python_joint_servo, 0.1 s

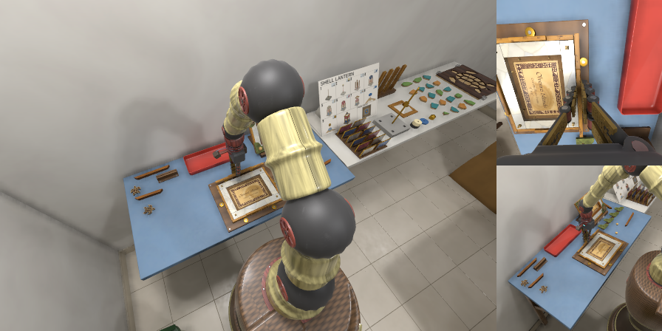R joints 10 15 37 95 0 33 85, 545 -93 69, 0 0 -100, 100 -9 0, 8. Torso joints 268. Base. Camera 40 153 899, 50 -30 -81, -52 -86 0
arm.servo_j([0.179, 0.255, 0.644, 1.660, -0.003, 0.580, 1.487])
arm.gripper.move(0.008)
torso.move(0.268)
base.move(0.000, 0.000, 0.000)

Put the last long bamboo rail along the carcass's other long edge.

arm.servo_j([0.177, 0.261, 0.647, 1.658, -0.004, 0.574, 1.489])
arm.gripper.move(0.000)
